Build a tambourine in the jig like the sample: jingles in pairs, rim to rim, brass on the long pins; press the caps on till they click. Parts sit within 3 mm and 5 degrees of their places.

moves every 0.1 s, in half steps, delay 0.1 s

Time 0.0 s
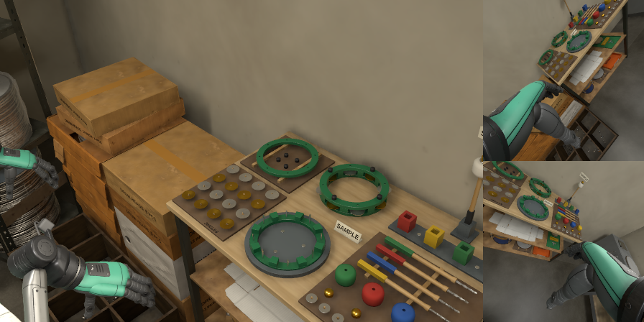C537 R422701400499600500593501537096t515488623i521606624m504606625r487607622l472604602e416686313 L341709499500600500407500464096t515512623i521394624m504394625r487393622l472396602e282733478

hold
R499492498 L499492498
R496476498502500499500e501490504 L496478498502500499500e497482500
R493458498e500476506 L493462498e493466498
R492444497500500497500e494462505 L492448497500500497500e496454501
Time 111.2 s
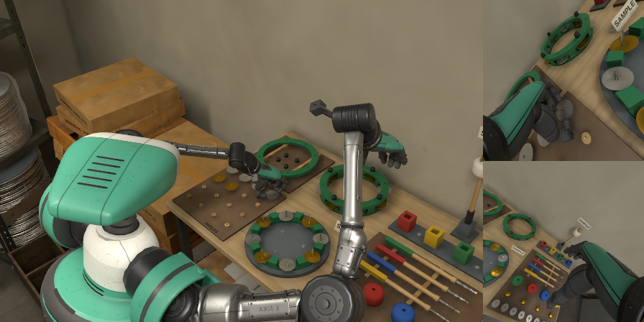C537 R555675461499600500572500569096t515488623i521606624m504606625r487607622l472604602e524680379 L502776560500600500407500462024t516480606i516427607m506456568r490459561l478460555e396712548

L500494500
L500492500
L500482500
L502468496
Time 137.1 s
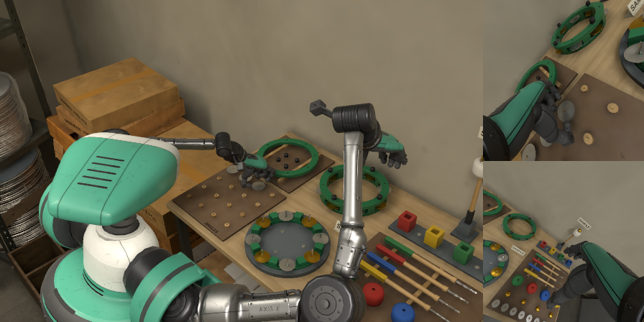C537 R555675461499600500573500569096t515488623i521606624m504606625r487607622l472604602e524680379 L492774572500600500407500462032t515485608i516421609m506457574r490460566l478461559e386712549

L499504498
hold
hold
Lt501498498i501503498
Lt501492498i501508499
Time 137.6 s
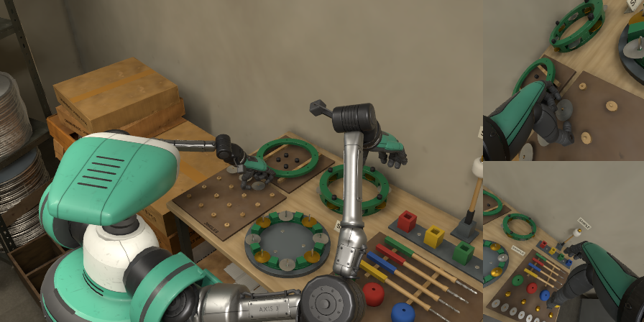C537 R555675461499600500572500569096t515488623i521606624m504606625r487607622l472604602e524680379 L491776572500600501407500462032t515485608i516421609m506457574r490460566l478461559e386712549

Lt500498500i500501500
Lt500497499i500502499m500500498r500499498l501500498
Lt500498500i500504500m500500501r500499500l501500500
Lt501496499m500500501
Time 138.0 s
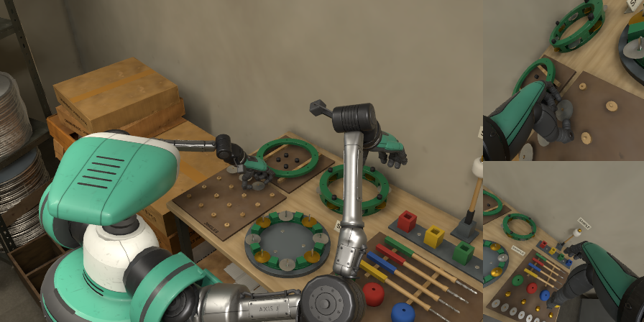C537 R555675461499600500572500569096t515488623i521606624m504606625r487607622l472604602e524680379 L491776572500600501407500462025t516481607i516425608m506457573r490460565l479461559e386712549

Li500502500r500500501l500500501
Lt500499499m500500499
Li500502498m500500497r500500497l500500498
Li501503498
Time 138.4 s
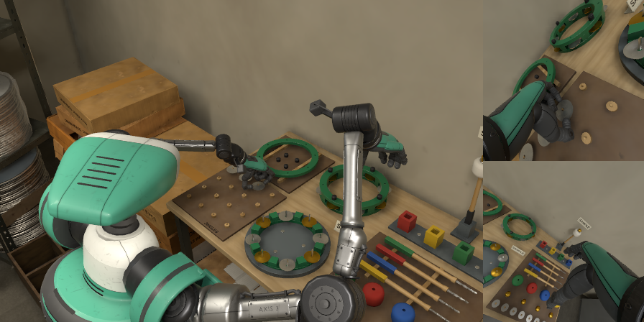C537 R555675461499600500572500569096t515488623i521606624m504606625r487607622l472604602e524680379 L491776572500600501407500462023t517480607i516427608m506457574r490459566l479461559e386712549

Lt500498499i501504499m500500497l500500497
Lm500500497r500500497
hold
Lm500500498l500499499
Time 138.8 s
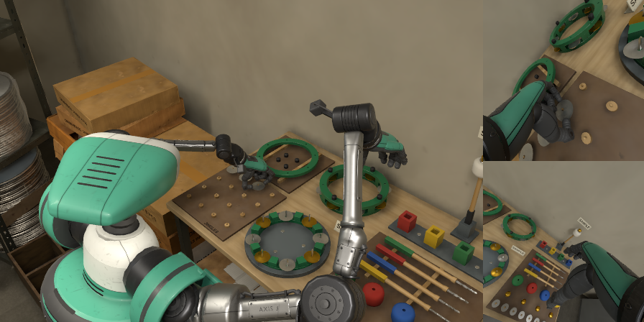C537 R555675461499600500573500569096t515488623i521606624m504606625r487607622l472604602e524680379 L491776572500600501407500462023t517480606i517427608m506457570r490459562l479461556e386712549

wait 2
L500498500
L500492500
L500482500
L500468497
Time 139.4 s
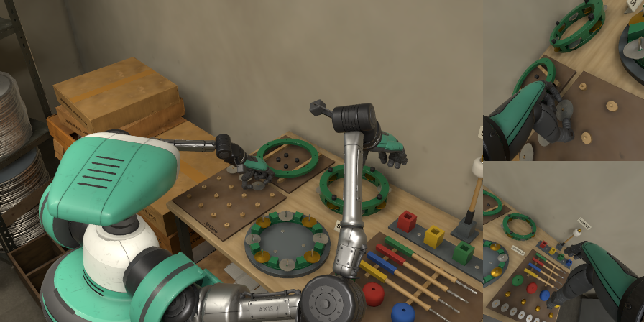C537 R555675461499600500572500569096t515488623i521606624m504606625r487607622l472604602e524680379 L491776572500600501407500462023t517480606i517427608m506457568r490459561l478460555e386712549

L499450480
L496438459
L494450429e481474503
L492470404
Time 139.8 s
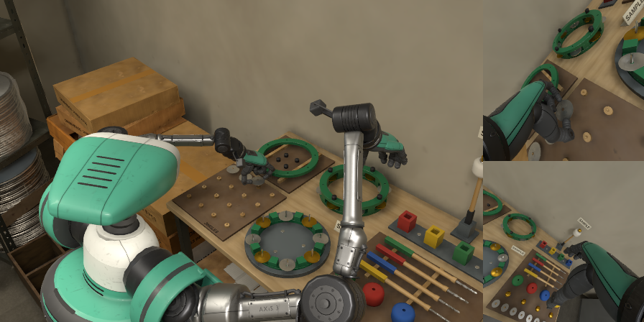C537 R555675461499600500573501569096t515488623i521606624m504606625r487607622l472604602e524680379 L491766568500600501407500462023t517480606i517427608m506457568r490459561l478460555e384709550

L489488391
L490496390
L492500389
L491500387e511498501
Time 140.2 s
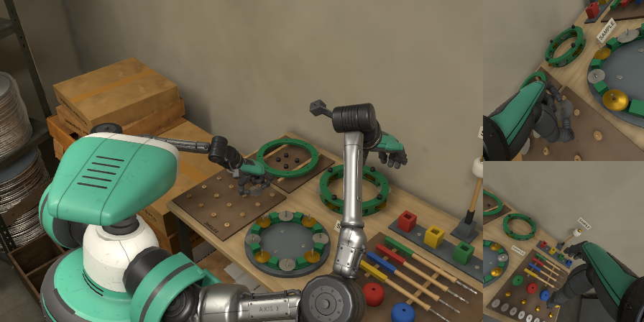C537 R555675461499600500572501569096t515488623i521606624m504606625r487607622l472604602e524680379 L489762547500600501407500462023t517480606i517427608m506457568r490459561l478460555e382707550

L491500387e521498500
L490502390499500498500e527504498
L493506396e531508497
L492514404e536510496
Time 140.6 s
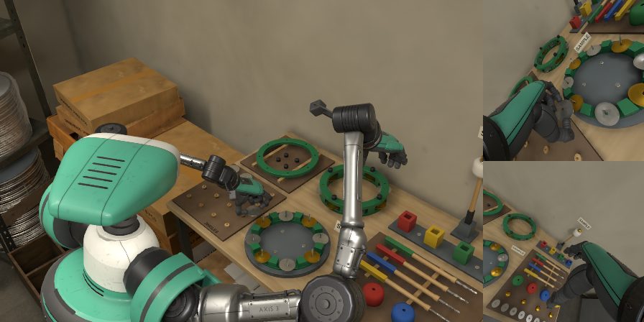C537 R555675461499600500573501569096t515488623i521606624m504606625r487607622l472604602e524680380 L487763524500600501407501462023t517480606i517427608m506457568r490459561l478460555e385708550

L494520431
L495524460
L499516483498500501500
hold
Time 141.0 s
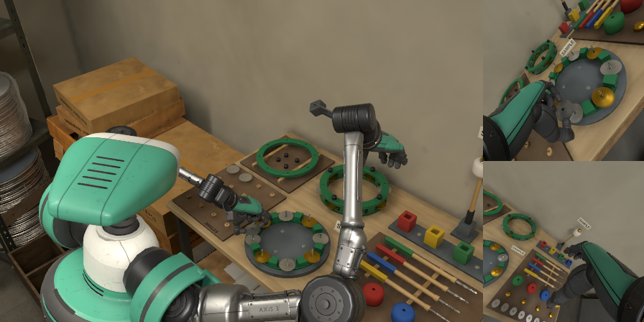C537 R555675461499600500572500569096t515488623i521606624m504606625r487607622l472604602e524680379 L485766509500600501407501462023t517480606i517427608m506457568r490459561l478460555e392710549

hold
hold
L500502500
L502506499
L502512499
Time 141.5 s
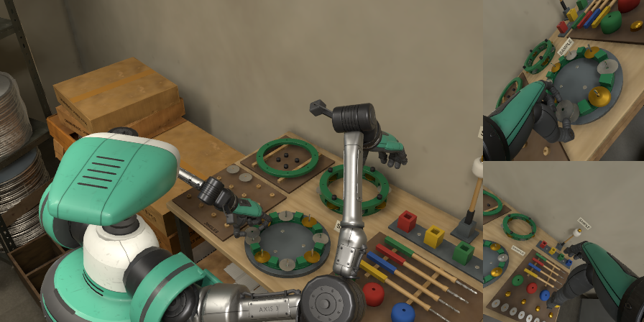C537 R555675461499600500573500569096t515488623i521606624m504606625r487607622l472604602e524680379 L485767508500600500407500462023t517480606i517427608m506457568r490459561l478460555e392711548

L500518500
L500524500
L500524500
L499516498
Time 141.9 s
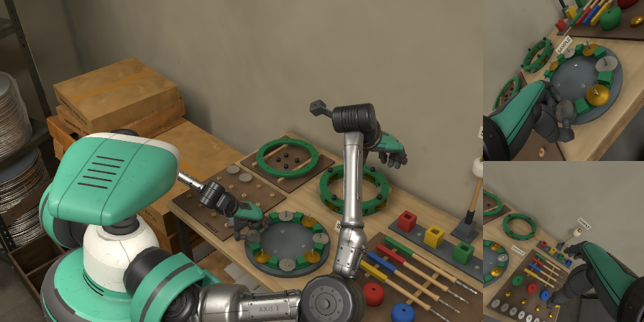C537 R555675461499600500573500569096t515488623i521606624m504606625r487607622l472604602e524680379 L485771508500600500407500462023t517480606i517427608m506457568r490459561l478460555e393712548

hold
hold
hold
Lt499499500i500502499
Lt501500500i500501500
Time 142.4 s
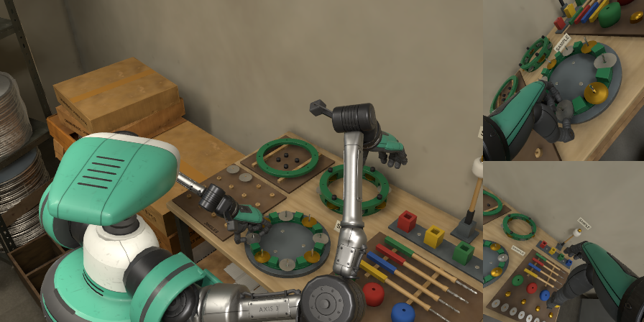C537 R555675461499600500573500569096t515488623i521606624m504606625r487607622l472604602e524680379 L485773508500600500407500462023t517480606i517427608m506457568r490459561l478460555e393713548

Lt500501500i500499500
Lt499502500i500498500
Lt499503500i500497500
Lt499505501i499495501m500500503r500500502l500500502
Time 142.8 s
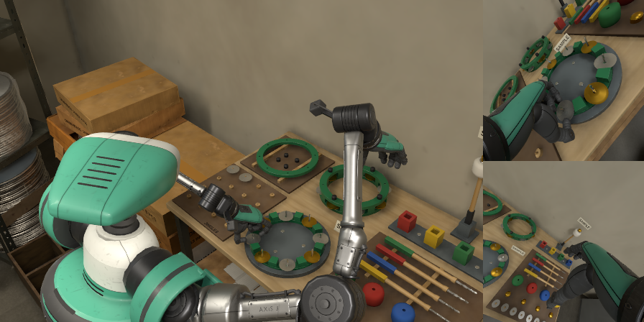C537 R555675461499600500572500569096t515488623i521606624m504606625r487607622l472604602e524680379 L485773508500600500407500462025t517481607i517426608m506457568r490459561l478460555e393713548

Lm500500504
Li499497501m500500504r500501503
Lt500500501m500500503r500500502l500500502
Lr500500502
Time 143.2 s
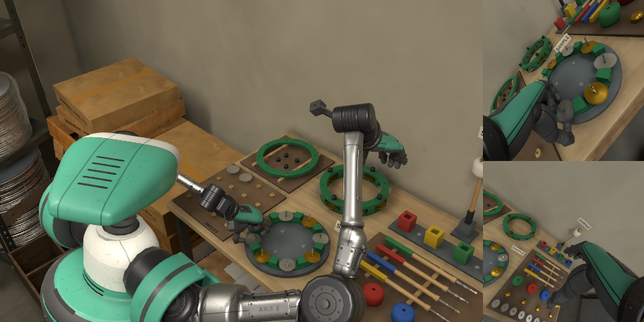C537 R555675461499600500572500569096t515488623i521606624m504606625r487607622l472604602e524680379 L485773508500600500407500462032t516486608i516421609m506457572r490460563l478460557e393713548

L500490500r500500502
L500472500
L499454517500494500500l501501501
L496448545500486500500e481468506
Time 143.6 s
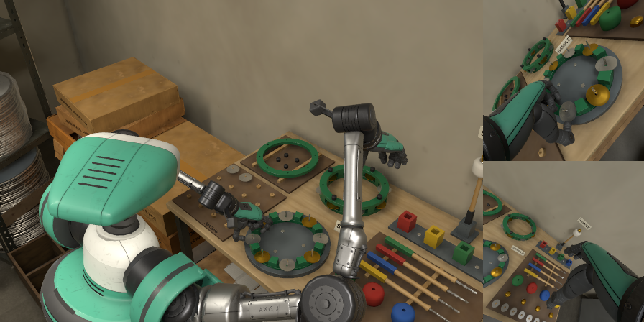C537 R555675461499600500572500569096t515488623i521606624m504606625r487607622l472604602e524680379 L485769508500600500407500462032t516485608i516421609m506457574r491460566l478460559e392713548

L494456576500480500500
L491474597500476500500
L490492608501474502500
L490498611501472502500
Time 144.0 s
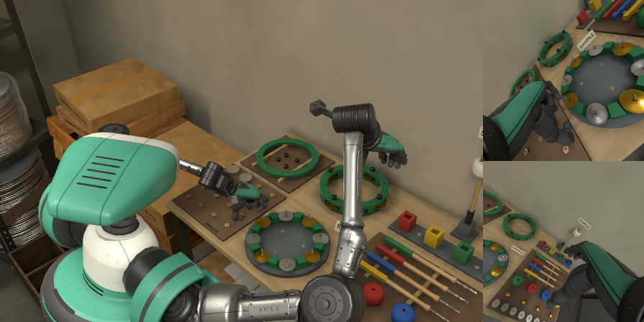C537 R555675461499600500573500569096t515488623i521606624m504606625r487607622l472604602e524680379 L484762525500600500414500448032t516485608i516421609m506457574r491460566l479461560e387708549

L491500610500472500500
L491500610500470500500e483494501
L491500610500470500500e488492502
L490498611502470499500e493496501
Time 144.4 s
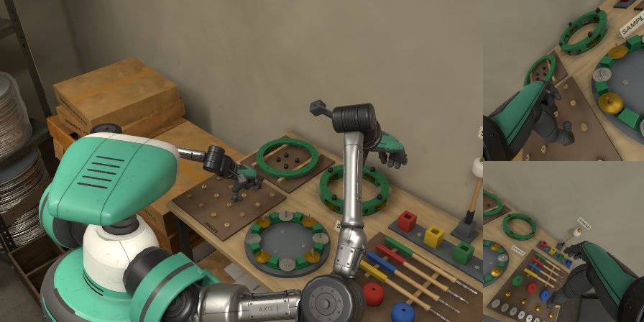C537 R555675461499600500573500569096t515488623i521606624m504606625r487607622l472604602e524680379 L483762548499600500427500432032t516485608i516421609m506457574r491460566l479461560e381707550

L488500610502470499500e497500500
L490504608501472502500e507500499
L490514603501474502500e513504500
L492524596502476499500e516508500
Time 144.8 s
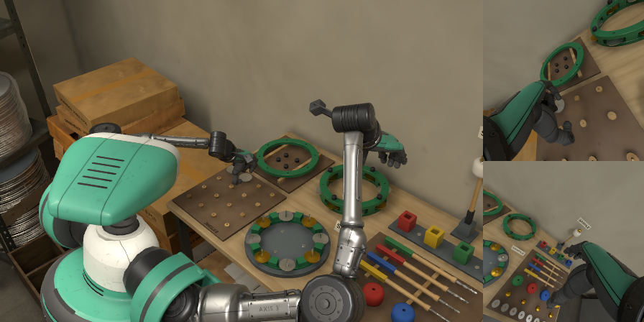C537 R555675461499600500572500569096t515488623i521606624m504606625r487607622l472604602e524680380 L481763571499600500442499418032t516485608i516421609m506457574r491460566l479461560e381707550

L493534575502480499500
L496536545503486500500
L499528517
L500512503
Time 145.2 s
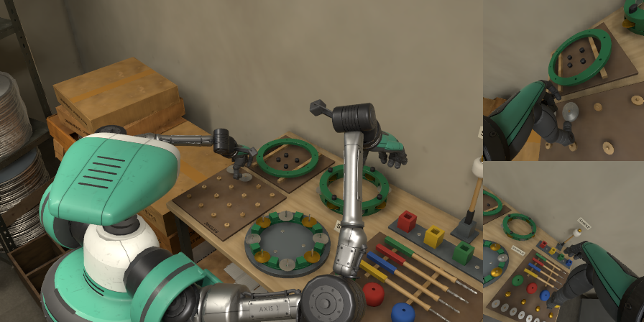C537 R555675461499600500573500569096t515488623i521606624m504606625r487607622l472604602e524680380 L480770584499600500453500412032t516485608i516421609m506457574r491460566l479461560e384709550

hold
hold
L500510500
L500522500
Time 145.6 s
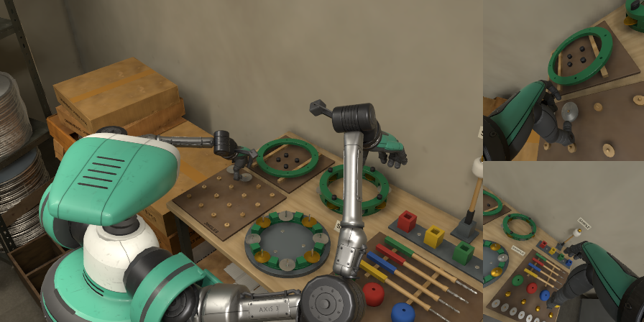C537 R555675461499600500572500569096t515488623i521606624m504606625r487607622l472604602e524680380 L480770584499600501453500412032t516485608i516421609m506457574r491460566l479461560e384710550

L500528497
L500524497
L500514500
L498506501
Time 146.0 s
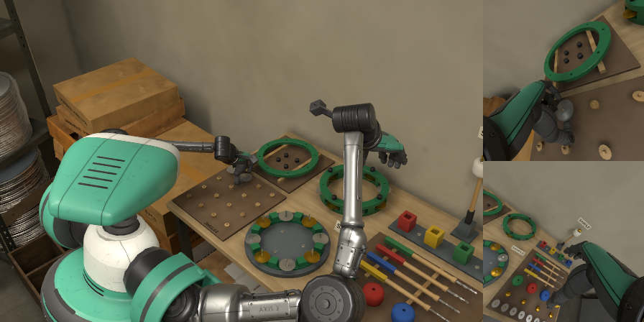C537 R555675461499600500572500569096t515488623i521606624m504606625r487607622l472604602e524680380 L480775584499600501453500412032t516485608i516421609m506457574r491460566l479461560e385712549

hold
hold
Lt500498498i500503498
Lt501492498i501508499
Lt500499500i500501500
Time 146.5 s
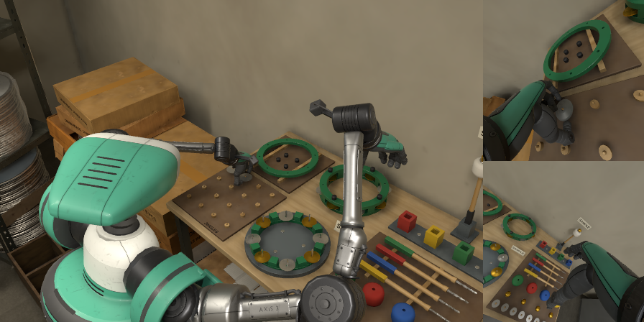C537 R555675461499600500572500569096t515488623i521606624m504606625r487607622l472604602e524680380 L480776584499600501453500412030t516484607i516422608m506457574r491460566l479461560e385712549

Lt500497499i500502499m500500498r499499498l500500498
Lt500501499i500502499m500500501r499500500l500500499
Lt500498499i501505499m500500499r500500499l500500499
Li500502500m500500501r500500501l500500501
